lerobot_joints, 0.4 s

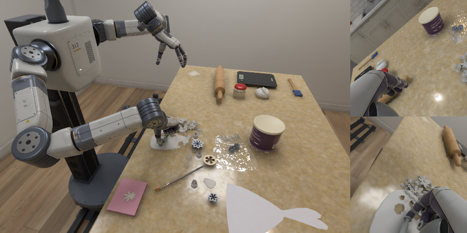R joints 53 48 -49 92 94 -76 -48, 548 -208 18, 0 0 -100, 18 98 0, 27, tips 15 18 124, 15 75 125, 7 44 73, -10 41 65, -21 39 58. L joints 90 31 -68 117 62 -104 76, 507 68 213, 0 0 -100, -100 0 0, 96, tips 15 12 123, 21 -106 124, 4 -106 125, -13 -107 122, -28 -104 102. Torso joints 699. Base. Camera 731 -769 563, -19 78 -60, 97 23 0
{"right_j1.pos": 53.4, "right_j2.pos": 48.1, "right_j3.pos": -49.3, "right_j4.pos": 91.7, "right_j5.pos": 93.5, "right_j6.pos": -75.9, "right_j7.pos": -48.0, "right_grip.pos": 28, "right_thumb_x.pos": 15.3, "right_thumb_y.pos": 17.9, "right_thumb_z.pos": 123.7, "right_index_x.pos": 15.3, "right_index_y.pos": 75.4, "right_index_z.pos": 125.1, "right_middle_x.pos": 6.6, "right_middle_y.pos": 43.7, "right_middle_z.pos": 73.1, "right_ring_x.pos": -9.5, "right_ring_y.pos": 40.6, "right_ring_z.pos": 64.8, "right_little_x.pos": -21.1, "right_little_y.pos": 39.1, "right_little_z.pos": 58.2, "left_j1.pos": 90.2, "left_j2.pos": 30.7, "left_j3.pos": -68.0, "left_j4.pos": 116.7, "left_j5.pos": 62.2, "left_j6.pos": -104.2, "left_j7.pos": 76.3, "left_grip.pos": 100, "left_thumb_x.pos": 15.0, "left_thumb_y.pos": 12.0, "left_thumb_z.pos": 123.1, "left_index_x.pos": 21.1, "left_index_y.pos": -105.6, "left_index_z.pos": 124.2, "left_middle_x.pos": 4.0, "left_middle_y.pos": -106.2, "left_middle_z.pos": 125.3, "left_ring_x.pos": -12.6, "left_ring_y.pos": -106.9, "left_ring_z.pos": 121.5, "left_little_x.pos": -28.2, "left_little_y.pos": -104.4, "left_little_z.pos": 102.2, "t1.pos": 698.5, "forward.pos": 0.0, "left.pos": 0.0, "turn_left.pos": 0.0}

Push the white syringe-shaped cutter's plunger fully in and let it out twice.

{"right_j1.pos": 53.4, "right_j2.pos": 48.1, "right_j3.pos": -49.3, "right_j4.pos": 91.7, "right_j5.pos": 93.5, "right_j6.pos": -75.9, "right_j7.pos": -48.0, "right_grip.pos": 11, "right_thumb_x.pos": 16.3, "right_thumb_y.pos": 35.5, "right_thumb_z.pos": 120.6, "right_index_x.pos": 17.2, "right_index_y.pos": 58.7, "right_index_z.pos": 122.0, "right_middle_x.pos": 6.6, "right_middle_y.pos": 43.7, "right_middle_z.pos": 68.9, "right_ring_x.pos": -9.5, "right_ring_y.pos": 40.6, "right_ring_z.pos": 60.6, "right_little_x.pos": -20.0, "right_little_y.pos": 40.1, "right_little_z.pos": 54.3, "left_j1.pos": 90.2, "left_j2.pos": 30.7, "left_j3.pos": -68.0, "left_j4.pos": 116.7, "left_j5.pos": 62.2, "left_j6.pos": -104.2, "left_j7.pos": 76.3, "left_grip.pos": 100, "left_thumb_x.pos": 15.0, "left_thumb_y.pos": 12.0, "left_thumb_z.pos": 123.1, "left_index_x.pos": 21.1, "left_index_y.pos": -105.6, "left_index_z.pos": 124.2, "left_middle_x.pos": 4.0, "left_middle_y.pos": -106.2, "left_middle_z.pos": 125.3, "left_ring_x.pos": -12.6, "left_ring_y.pos": -106.9, "left_ring_z.pos": 121.5, "left_little_x.pos": -28.2, "left_little_y.pos": -104.3, "left_little_z.pos": 102.2, "t1.pos": 698.5, "forward.pos": 0.0, "left.pos": -0.1, "turn_left.pos": 0.0}
